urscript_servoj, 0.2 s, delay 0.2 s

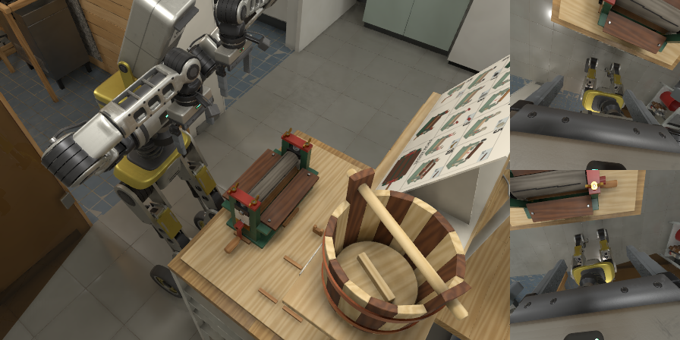R joints 143 32 -93 111 -39 98 -99, 266 -86 1227, 0 0 -100, 0 -100 0, 110. L joints 144 42 -90 115 -37 103 -99, 245 133 1238, 0 0 -100, 0 -100 0, 110. Torso joints 420. Base. Camera 752 -578 1932, -33 52 -79, 86 52 -2
servoj([2.4901, 0.5612, -1.6145, 1.9310, -0.6814, 1.7044, -1.7256]) # right
rq_move(0) # right
servoj([2.5149, 0.7265, -1.5651, 2.0130, -0.6429, 1.8005, -1.7347]) # left
rq_move(0) # left
set_torso([0.420])
set_base([0.000, 0.000, 0.0000])

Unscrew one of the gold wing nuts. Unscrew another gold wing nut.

servoj([2.4904, 0.5577, -1.6144, 1.9290, -0.6808, 1.7042, -1.7248]) # right
servoj([2.5138, 0.7269, -1.5652, 2.0120, -0.6446, 1.8005, -1.7358]) # left
set_base([0.015, -0.002, -0.1748])
